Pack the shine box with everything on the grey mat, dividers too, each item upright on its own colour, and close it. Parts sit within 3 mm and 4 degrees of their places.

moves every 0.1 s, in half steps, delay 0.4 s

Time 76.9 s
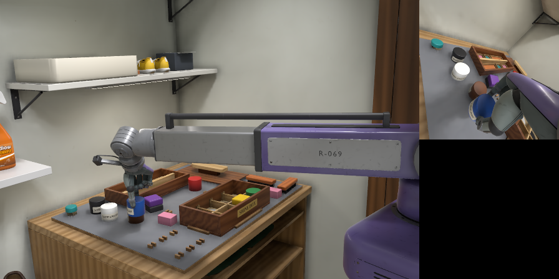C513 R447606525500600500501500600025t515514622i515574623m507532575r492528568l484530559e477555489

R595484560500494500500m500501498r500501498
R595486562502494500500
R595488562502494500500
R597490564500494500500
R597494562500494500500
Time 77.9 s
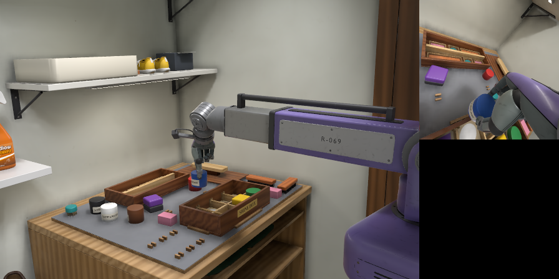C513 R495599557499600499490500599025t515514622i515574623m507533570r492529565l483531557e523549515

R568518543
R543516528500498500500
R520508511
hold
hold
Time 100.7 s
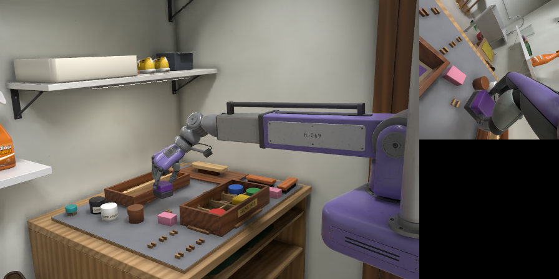C513 R463606550473592529426500432022t515517622i515575623m506532576r492529569l484530559e517557540

R576500451500484500500
R559512464498488500500
R537516478498492498500
R518510489
R506502498m500501499r500501498
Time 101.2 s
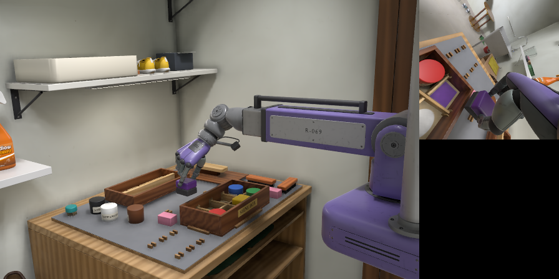C513 R484601536469592525438500421020t515518622i515574623m507532571r492528565l483531556e535553530

hold
hold
hold
hold
R502514498
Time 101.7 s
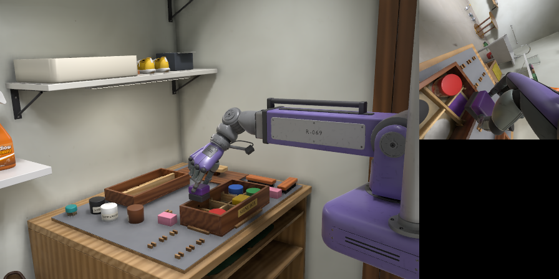C513 R491603532468592522442500418021t515518622i515574623m507532570r492529565l483531556e539555529

R500530498
R500538498
R502536500
R502532500
R502528500
R502526500
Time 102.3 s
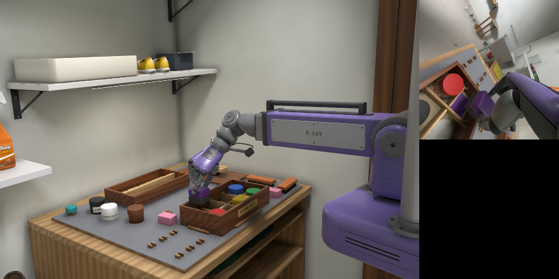C513 R490608532468592522442500418021t515518622i515574623m507533570r492529565l483531556e538559528

R504524500
R502520500
R502520502
R502518502
R504514502
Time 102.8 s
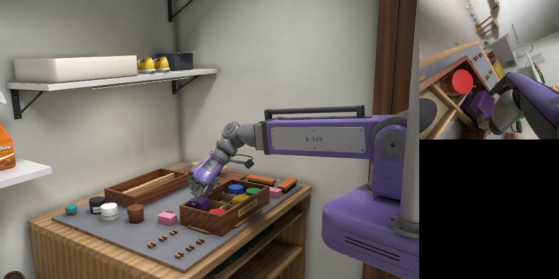C513 R490616531468592522442500418021t515518622i515574623m507533570r492529565l483531556e538565528

hold
R502502500500502500500
hold
hold
hold
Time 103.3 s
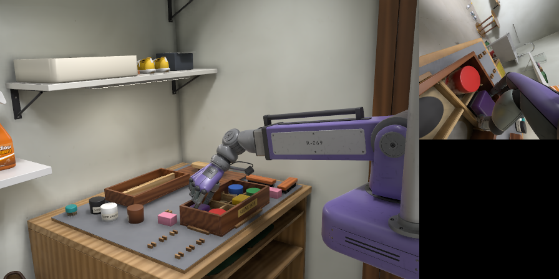C513 R491621532468592522442500418021t515518622i515574623m507533570r492529565l483531556e538569529

Rt501506499i501494499r500500499
R504500502t499500500i501500500r500500501l500500501
Rt500499500i500501500r499500500l500500499
R504498502r500500499l500500499
R502498504t501499500i499500500r500500499l501500500
R502498504l500500501
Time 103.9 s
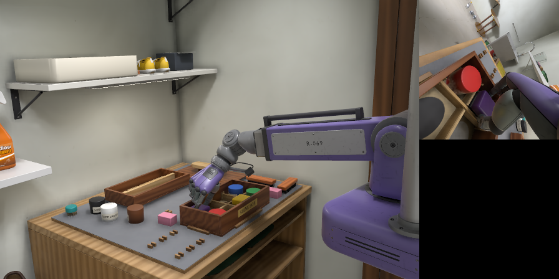C513 R491621532469592523441500419021t514517622i515575623m507533570r492529565l483531556e539569528

Rt500495500i500504500m500500501r500500501
Rt500493500i500508500m500502505r500500503l500500506
R504496502494500504500m500501510r500499506l500500510
R506494504488500510500t500499500i500503500m500502512r499502509l500499508
R506492504483500515500t500502500m500501507l499501506
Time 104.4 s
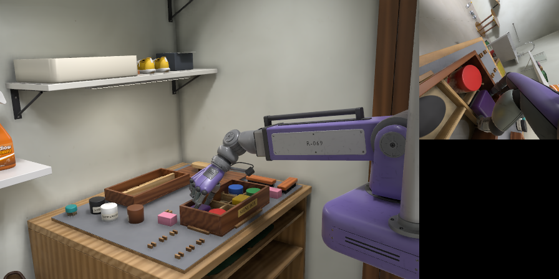C513 R491621532469592523441500419026t515515622i515578623m507533570r492529565l483531556e539569529

R504490506479500515500t500503500m499502504r499502505l499501504
R504490508477500517500i500499500m499501503r500501503l500502504
R506490508477500517500i500499500m500501503r500501502
R508492506477500517500l500501502
R506492506477500515500m500501502l500500502
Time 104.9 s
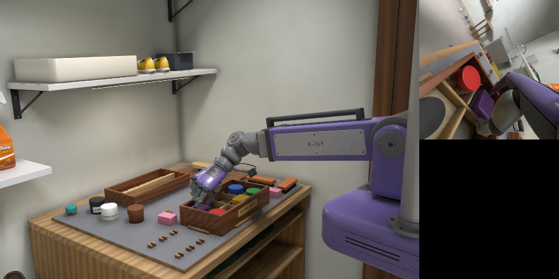C513 R491619533461591512442486420033t515511622i515584623m507535582r491530575l482531566e542572533

R504494506481500515500m500501502
R504496504485498513500
R500496496490500506500m500500501l500500501
R496498490496500502500
R494498488l500500501
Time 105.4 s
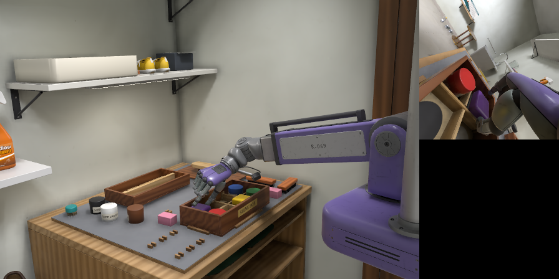C513 R492617534448585495446462425032t515512622i515583623m506536586r491532578l482532569e546578541

R496500492
R498498496
hold
R504494502
R506492504
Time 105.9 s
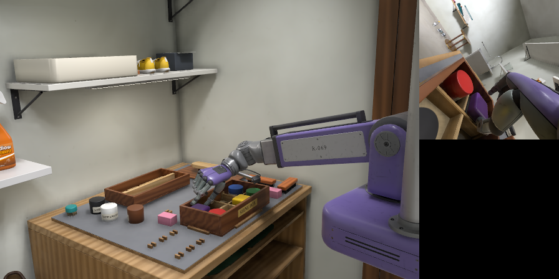C513 R491617532446583491447458426032t515512622i515583623m506536587r491532578l482532570e546579541

hold
hold
hold
hold
hold
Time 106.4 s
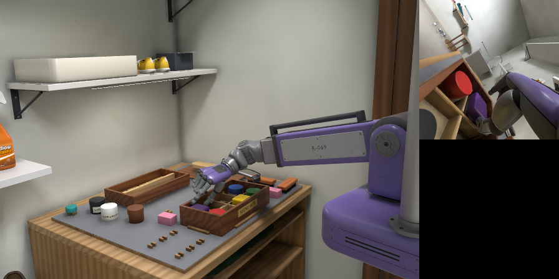C513 R491616532446583491447458426032t515512622i515583623m506536587r491532578l482532570e546579541

hold
R500500500
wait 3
R502482500t500497500i500504500
R498464502500502498500t500495500i500505500
R480444503500506494500
R458436506500512488500
R430444509501516484500i500501500
R410460512501520482500
R398478512501522480500
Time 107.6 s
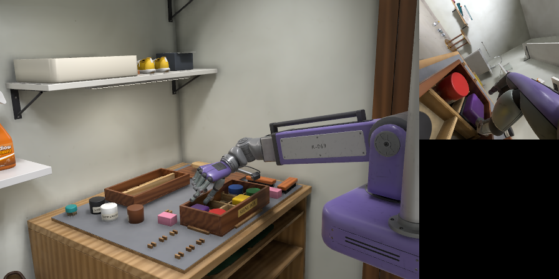C513 R490612532447584492446458427037t514509622i515586623m506536587r491532578l482532570e545573540

R395488514499522478500
R393496514499522478500
R395502514499522478500
R395506514499522476500
R393508516497522476500
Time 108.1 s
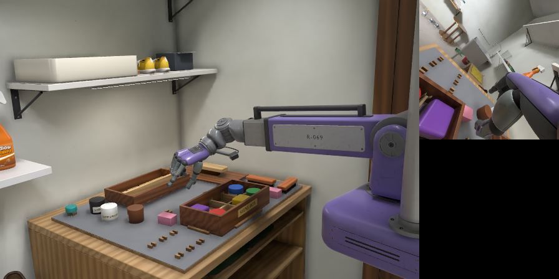C513 R470602535461592499429469437040t515507622i515587622m506536587r491532578l482532570e523561540

R395512516497522478500
R395516516497520478500
R397516516497518480500
R399518516495516482500
R414516514497512486500
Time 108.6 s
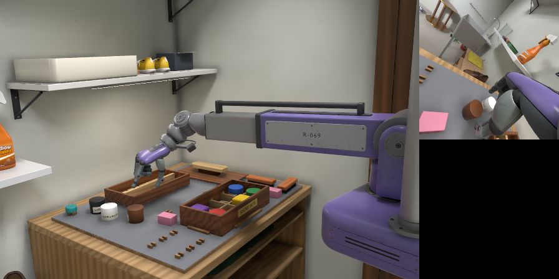C513 R443603540482598503413485452040t515507622i515587622m506536587r491532578l482532570e492557541

R434512511498508490500
R464506505
R488502500500502498500
R502498500
hold
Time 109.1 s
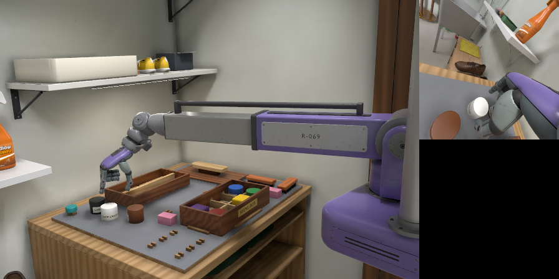C513 R419608543499600501406499465040t515507622i515587622m506536587r491532578l482532570e465557544

hold
hold
hold
hold
R504496500
hold
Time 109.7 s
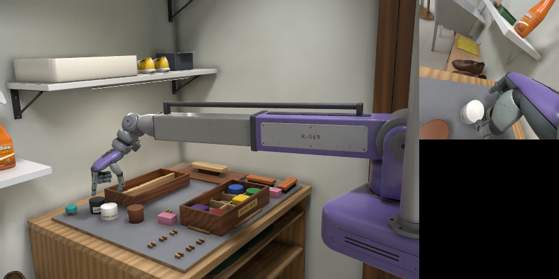C513 R415609544501600500406501466040t515507622i515587622m506536587r491532578l482532570e462557545

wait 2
R504518500
R504538500
R502550500
R502550500500500502500
R504542500
R504530500
R502512500
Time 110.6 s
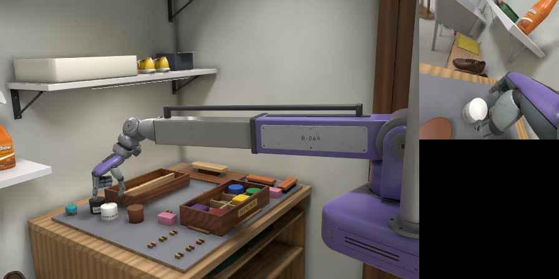C513 R416615544501600500406501466040t515507622i515587622m506536587r491532578l482532570e462563545

hold
hold
hold
Rt501503500i500497500
Rt501507500i500493501
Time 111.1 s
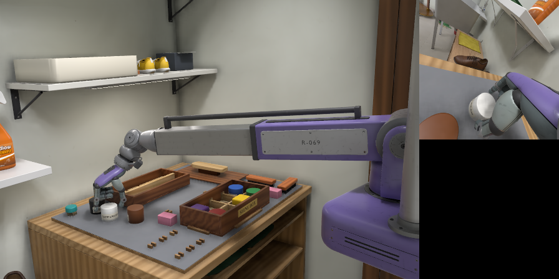C513 R416622544500600500406500466040t515507622i515587622m506536587r491532578l482532570e463569545

Rt500510500i500491500
Rt500509500i500492500
Rt500504500i500496500
Rt500494500
Rt500498499i500493500m500499499r500499498l501500500
Rt501504499i501488499m500498496r500499496l501499497
Rt501509499i501487499m500498496l502499496
Rm500498496r500499496
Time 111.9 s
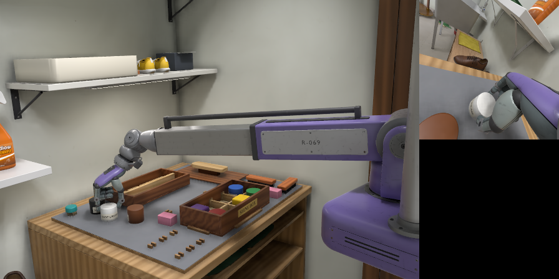C513 R416622544500600500406500466028t515515622i515580623m506536587r491532578l482532570e463569545

R504488500t500512498i501487498m500498496r500499496l502500496
R504474500t500512498m500498496r500499496l501500496
R508450500i501486499m500499496r500499496
R516424499m500499496r500499496l501499496
R538414500500498500500m500499496r500499496l501500496
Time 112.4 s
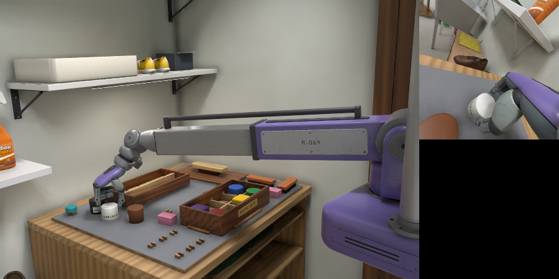C513 R416622544500600500406500466026t515513622i515575623m507534582r491530575l483531566e463569545

R566426501m500499496r500499496
R590442502m500499496r500499496l500500498
R602456504498498500500m500500497r500500496l500500498
R606468504
R610476503500496500500m500501498r500500497
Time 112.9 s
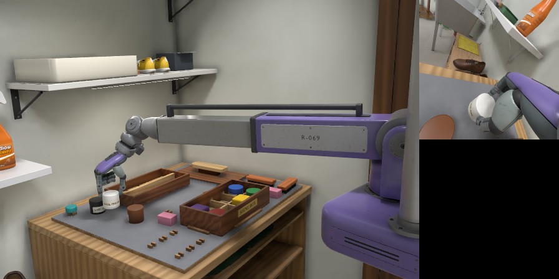C513 R421607544500600501406500465025t515514622i515575623m507532576r492529569l484530559e470555544

R612482501
R614488503m500501498r500500497
R614492503500496498500
R612496503
R612498503
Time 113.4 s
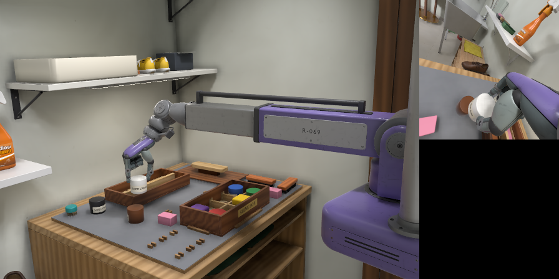C513 R446598545499600500407499463025t515514622i515575623m507532572r492528565l483531557e495549544

R612502503500498498500
R614506503500496498500
R610512503
R598518504
R578524503
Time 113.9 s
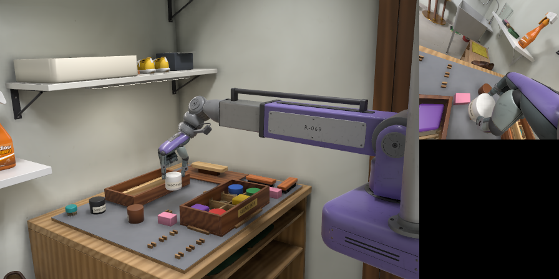C513 R474597545499600501408500462025t515514622i515575623m507533570r492528564l483531556e521548542

R550522502
R524510501500498500500
hold
hold
R500498500500500498500
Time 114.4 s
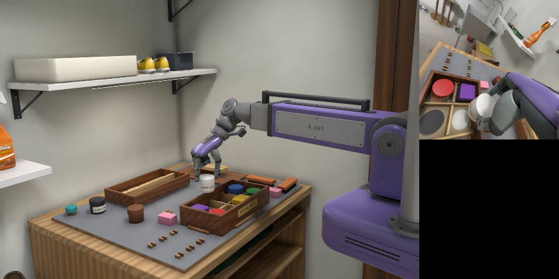C513 R498602546500600501408500460025t515514622i515575623m507533570r492528564l483531556e540552541

hold
R502498500
hold
hold
R500514500
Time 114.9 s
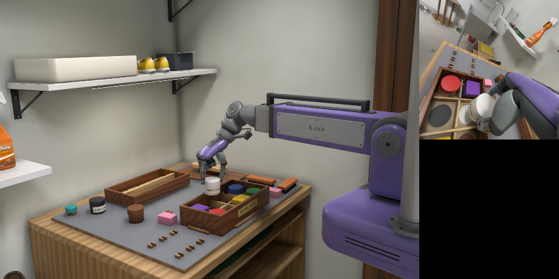C513 R499603546500600500408500460025t515514622i515575623m507533570r492528564l483531556e540553542

R498530498
R500540498
R502540500500500502500
R502540500
R502538500
R502532500
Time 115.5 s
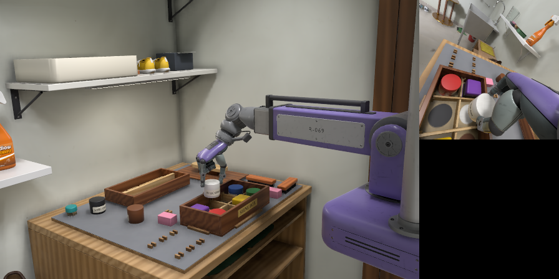C513 R499607546500600500409500460025t515514622i515575623m507533570r492528564l483531556e540557541

R502524500
R502518500
R502516500
hold
hold
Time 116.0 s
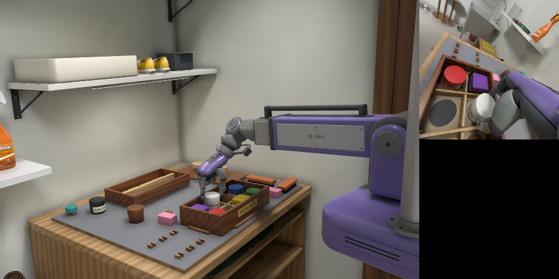C513 R499617546500600500409500460025t515514622i515575623m507533570r492528564l483531556e540565542

hold
R502500500t500506499i501493499r500500499
Rt500501500i500501500r500500501l500500501
Rt500499500r499500500l500500499
Rr500500499l501500500
Rt500498500i500499500r500500499l501500500
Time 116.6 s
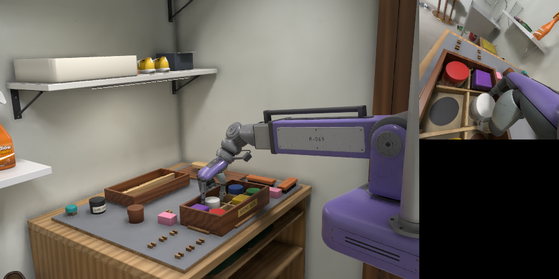C513 R499620546499600501409500460025t515514622i515575623m507533570r492528564l483531556e540567542

Rt500498500i500501500l500500501
R504498500t500494500i500504500m500500501r500500501
R506498502t500494500i500508500m500502505r500501506l500499505
Rt500496500m500502510l500500507
Rt500500499i500503500r500500506l500500508
Rt500502500m500502508r499502507l499502509
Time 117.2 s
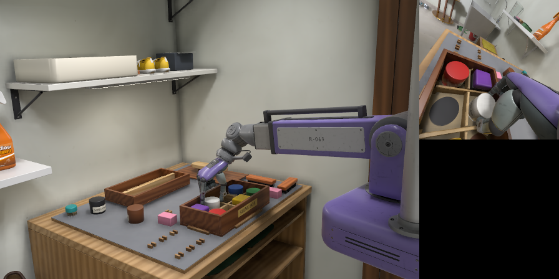C513 R499620546500600501408500460030t515511622i515579623m507533570r492528565l483531556e540567542

Rt500503500i500499500m499502507r499502506
Rt500503500i500499500m499502506r499502505
Rt500503500i500499500l500501502
R502496500t500498500i500503500l500501502
R502484500i500504499m500500501
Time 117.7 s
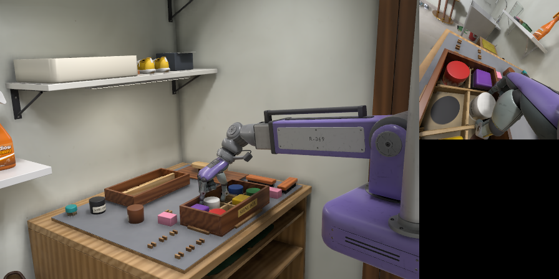C513 R499620546499600500408500460037t515508622i515585623m507535582r491530576l482531567e540567542

R500466500
R492446498
R476434497500502500500l501500501
R446444494
R417462489500502500500
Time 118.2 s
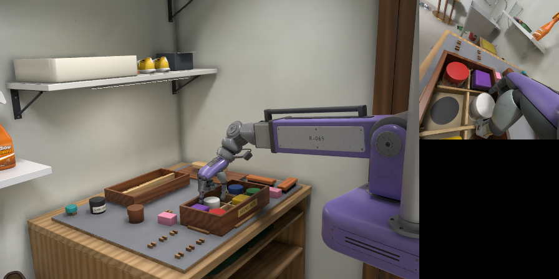C513 R499617546500600500408500460039t515508622i515587622m506536586r491531578l482532570e540564542

R403480488500502500500l500500501
R399490488498504500500
R397496488498504502500
R399500488500504502500
R399504486500504502500
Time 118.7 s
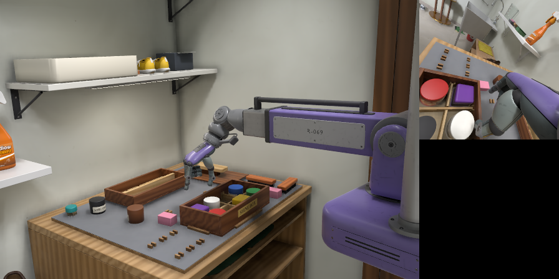C513 R484606544500600501408501461040t515507622i515588622m506536586r491531579l482532570e527555541

R399506488500504502500
R399508488
R403508488500504502500
R417508489
R438508493
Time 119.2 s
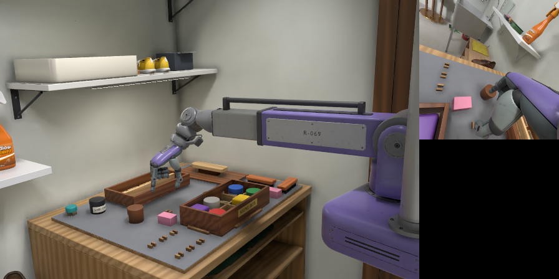C513 R458606541501600500407501464040t515507622i515588622m506536586r491531579l482532570e503555540

R466504495
hold
R502498500
hold
hold
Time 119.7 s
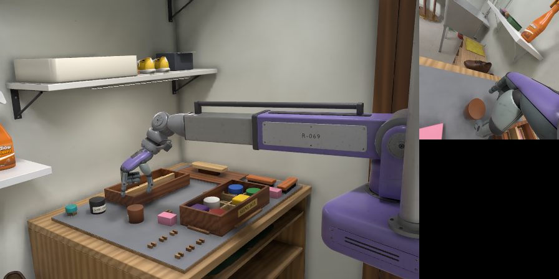C513 R438609539501600500406501466040t515507622i515588622m506536586r491531579l482532570e485557539

hold
R504518500
R504538500
R502550500
R502550502
R504542500
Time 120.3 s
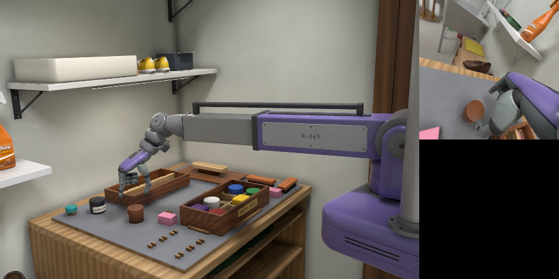C513 R438610539500600500406500466040t515507622i515588622m506536586r491531579l482532570e485559539

R504528500
R502514500
hold
hold
hold
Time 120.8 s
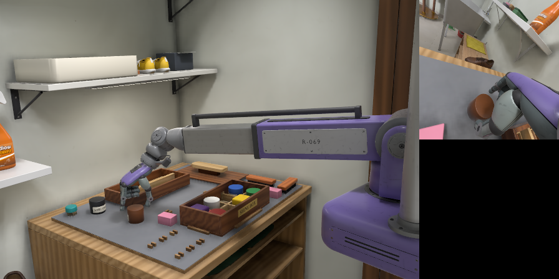C513 R438622539500600500406500466040t515507622i515588622m506536586r491531579l482532570e485569539

Rt500502500i500497500
Rt500506500i500493500
Rt500509500i500491500
Rt500509500i500491500
Rt500507500i500492500
Rt500495500i500497500
Rt500498500i500493500m500500499r500500498l501500500
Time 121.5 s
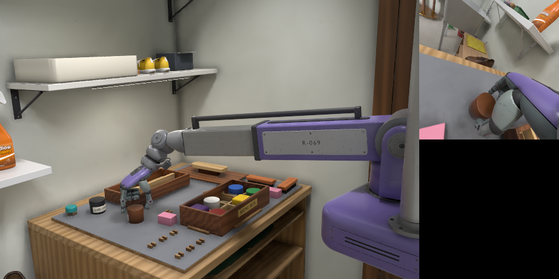C513 R438622539500600500406500466032t515512622i515582623m506536586r491531579l482532570e485569539

Rt501504499i501489500m501498496r501499496l501500497
Rt501509499i501487499l502499496
Rm500498496r500499496
R504488500t500513498i501485498m500498496r500499496l502499496
R504470500m500498496r500499496l501499496
R522450505m500499496r500499496l501499496
